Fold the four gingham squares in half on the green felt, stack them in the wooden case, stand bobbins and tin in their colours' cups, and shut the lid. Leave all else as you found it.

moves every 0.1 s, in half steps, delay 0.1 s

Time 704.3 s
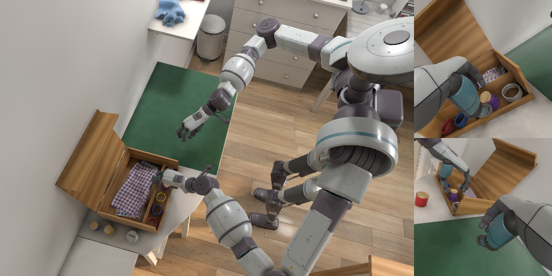C560 R501810426474596486416471455017t522539653i530577655m505576655e599741541 L479816367467594509591534476053t522479653i530405654m505405654e580752259

L496502501e493496502
L493502502
L492500503
L493500502
L494500503
L494500503
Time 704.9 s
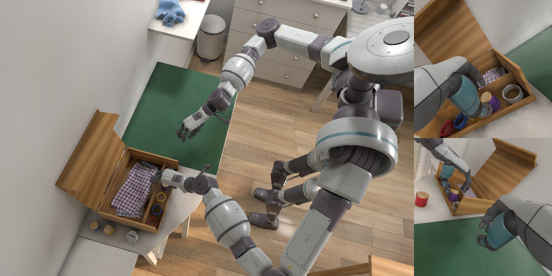C560 R501810426474596486416471455017t522539653i530577655m505576655e599741541 L477817367467594509591534476054t522479653i530405654m505405654e579752260

L494500503
L493502502
L493502502
hold
L497500500
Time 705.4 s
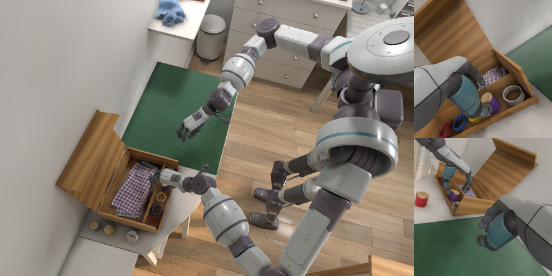C560 R501810426474596486416471455017t522539653i530577655m505576655e599741541 L476817368467594509591534476054t522479653i530405654m505405654e578753261

hold
hold
hold
L500494500
L501488501
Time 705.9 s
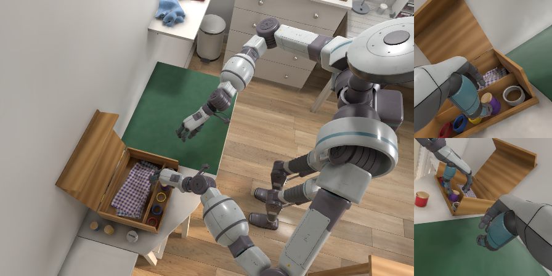C560 R501810426474596486416471455017t522539653i530577655m505576655e599741541 L476817368467594509591534476054t522479653i530405654m505405654e578753261

L503478500
L507474498
L511474497
L515480495499500496500
L523484497498500493500
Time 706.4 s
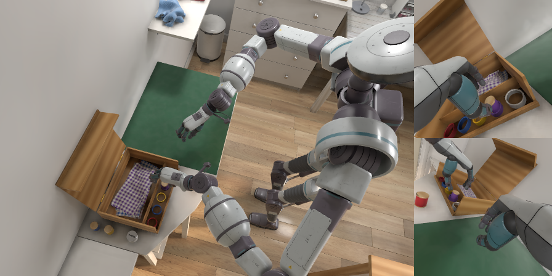C560 R501810426474596486416471455017t522539653i530577655m505576655e599741541 L478811368468594508591533476054t522479653i530405654m505405654e578749258

L530486498498500493500
L537492499498500493500
L540492502498500493500
L540494502497500492500
L538498503498500490500
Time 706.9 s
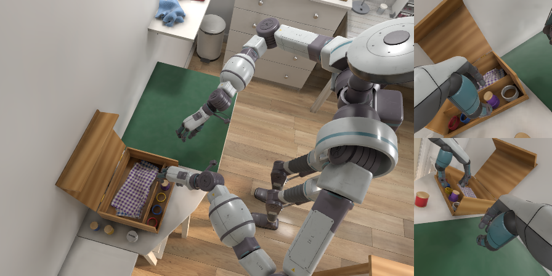C560 R501810426474596486416471455017t522539653i530577655m505576655e599741541 L487808368473596507593528475054t522479653i530405654m505405654e579745256

L538500503498500490500
L537500505498500493500e500488494
L538500506498500493500
L538500506498500493500
L538502506497500492500
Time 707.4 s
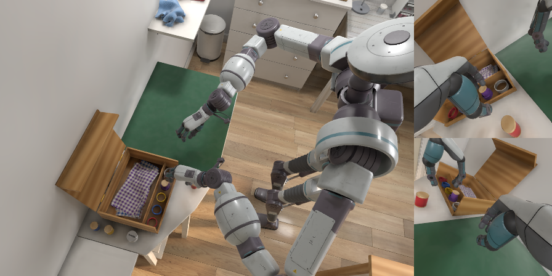C560 R501810426474596486416471455017t522539653i530577655m505576655e599741541 L497809369480598506595521475054t522479653i530405654m505405654e580743254

L538502506497500492500
L537504508497500492500
L535504506498500493500
L534506505498500493500
L533506504498500493500
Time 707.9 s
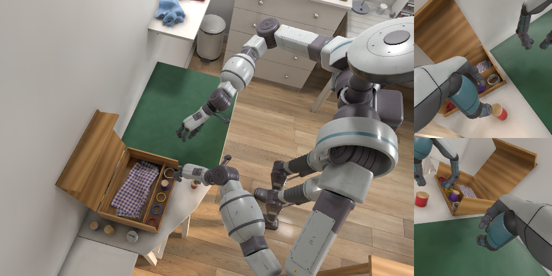C560 R501810426474596486416471455017t522539653i530577655m505576655e599741541 L506809370486599504596515475054t522479653i530405654m505405654e581744254

L530516504498500493500
L528528502
L520536502499500496500
L510536501
L500532500
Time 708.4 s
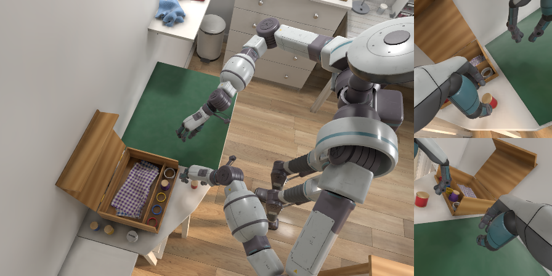C560 R501810426474596486416471455017t522539653i530577655m505576655e599741541 L512816371490599503596510475054t522479653i530405654m505405654e582747255

L500530500
L500522500e499504501
L500516500
hold
L500502500
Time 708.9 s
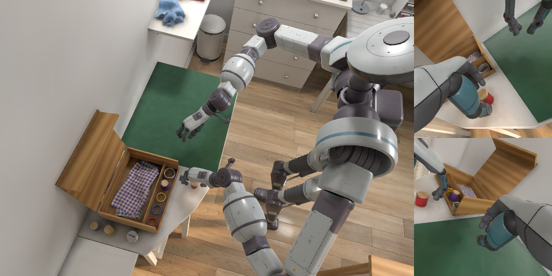C560 R501810426474596486416471455017t522539653i530577655m505576655e599741541 L512821371490599503596510475054t522479653i530405654m505405654e583748256

hold
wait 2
Lt500495500i500503500m500503500
Lt500491500i500506500m500507500
Lt500488500i500509500m500510500
Lt500488500i500510500m500511500
